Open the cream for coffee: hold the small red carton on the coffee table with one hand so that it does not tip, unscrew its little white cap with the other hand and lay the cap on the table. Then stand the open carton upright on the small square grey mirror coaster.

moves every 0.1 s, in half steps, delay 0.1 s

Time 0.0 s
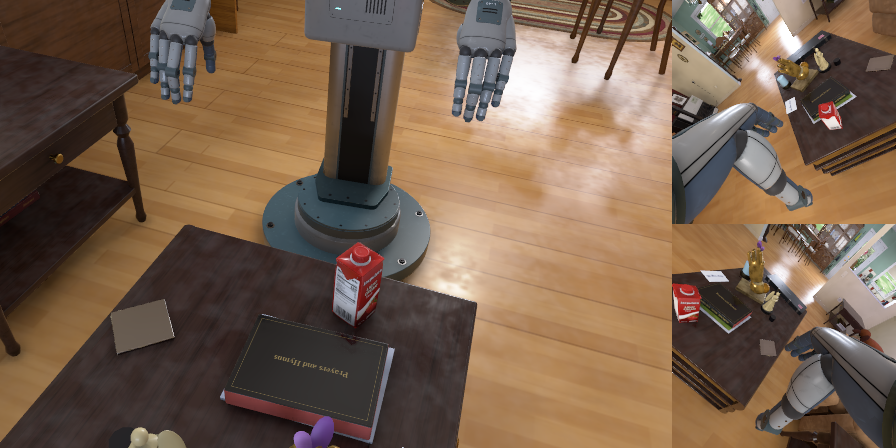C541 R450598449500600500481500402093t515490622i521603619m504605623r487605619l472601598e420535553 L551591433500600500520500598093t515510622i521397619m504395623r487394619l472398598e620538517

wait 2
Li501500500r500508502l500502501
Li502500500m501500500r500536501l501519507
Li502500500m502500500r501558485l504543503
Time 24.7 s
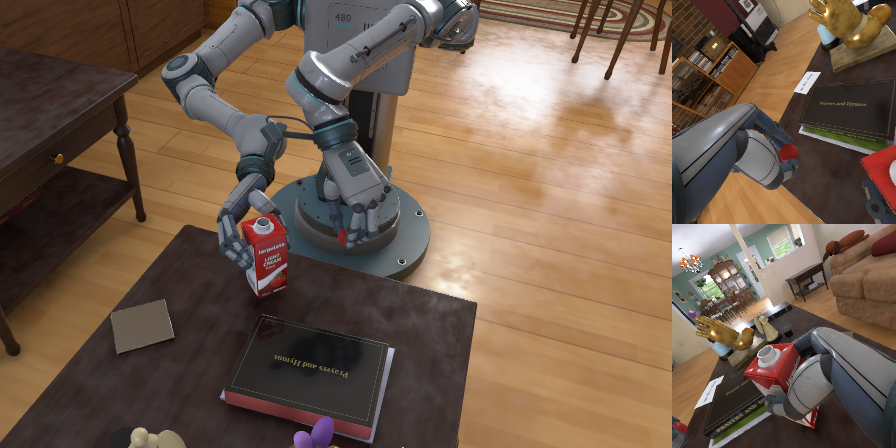C541 R477643401553543427419501441049t515513623i521577623m504576623r488575620l472574608e427634524 L511635400500600500442500581019t515471621i523437623m506437622r492472564l483469556e548581491

R401496469500504500500 L504580504499530501500e537496487
R404502466 L504584504499532501500
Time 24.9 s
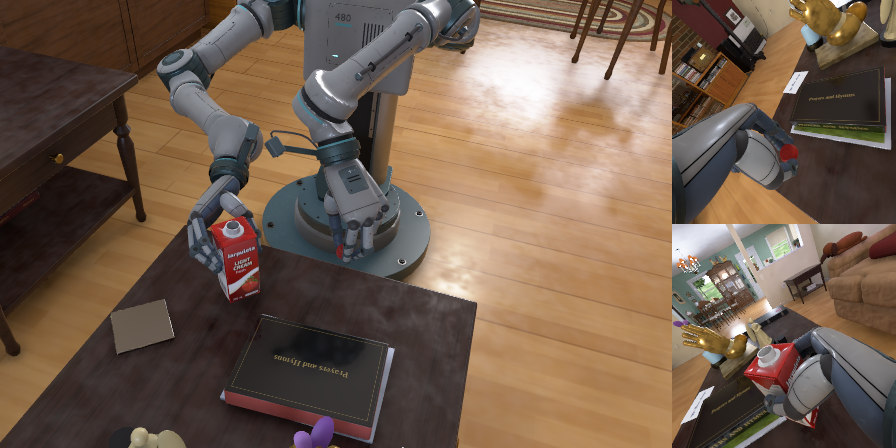C541 R466642398553543427419501442049t515513623i521577623m504576623r488575620l472574608e425632526 L511643400501600500452500587019t515471621i523437623m506437622r492472564l483469556e552579491

R408506465500504500500 L503582506500532500500t502482494
R408510465 L503578506500528500500
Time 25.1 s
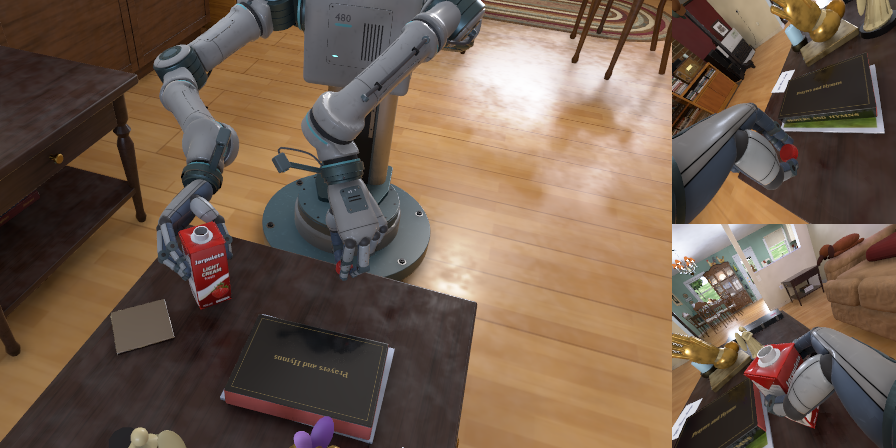C541 R456643394552543427418501442049t515513623i521577623m504576623r488575620l472574608e424630525 L511652400500600500462501593019t515471621i523437623m506437622r492472564l483469556e556580489

R422510468500504500500 L503562503
R435510470 L501548501500504500500
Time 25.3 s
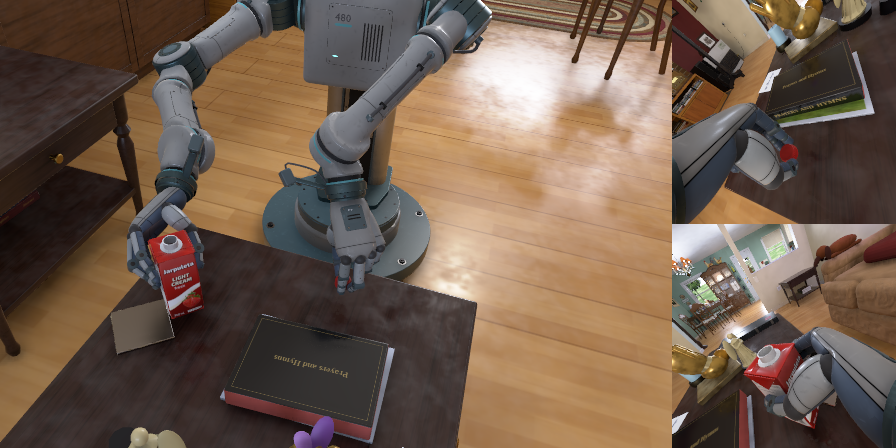C541 R446644389551543426418501443049t515513623i521577623m504576623r488575620l472574608e424628524 L511661401501600500473500596019t515472621i523437623m506437622r492472564l483469556e559582487

R453510475503502500500 L500530500
R468508483 L500518500
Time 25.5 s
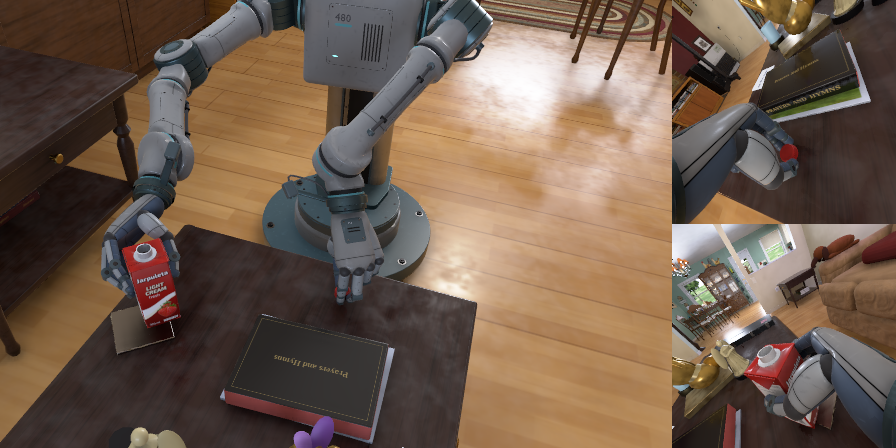C541 R438645386551543425417501444049t515513623i521577623m504576623r488575620l472574608e426626522 L511667401501600500475500597019t515472622i523437623m506437622r492472564l483469556e559585487

R486502494 L500510500499500501500
L500506500
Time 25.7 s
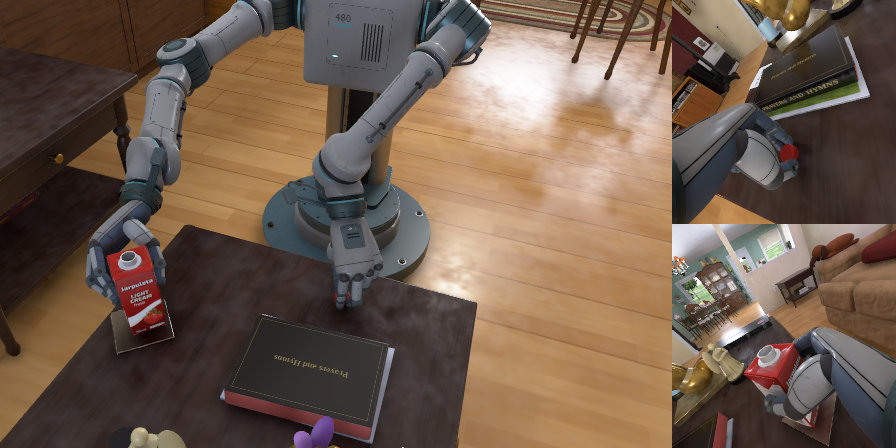C541 R434646384550544426417502445049t515513623i521577623m504576623r488575620l472574608e427624520 L512669401501600500475500597019t515472622i523437623m506437622r492472564l483469556e558586486

hold
hold
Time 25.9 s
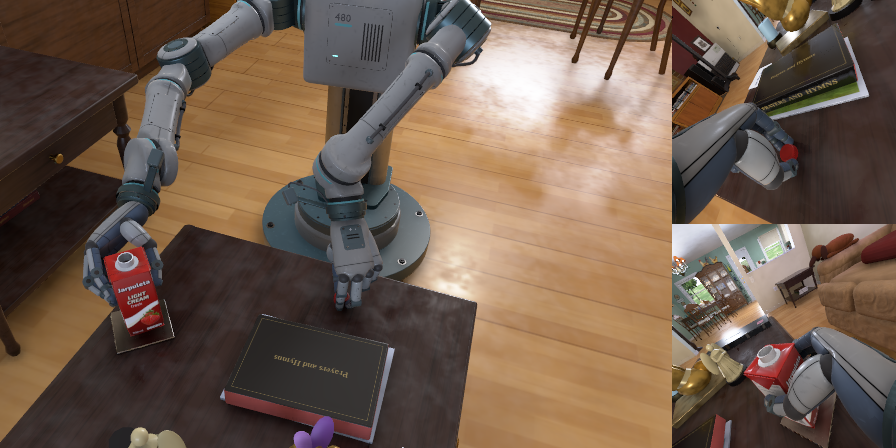C541 R434646384550544426417502445049t515513623i521577623m504576623r488575620l472574608e428624520 L511669401500600499475501597019t515472621i523437623m506437622r492472564l483469556e559586486

Rt501520495i500493500 Lt502489497i499506499m500504499r500500499
L501502501t500498500i500501500m500501500r500500499
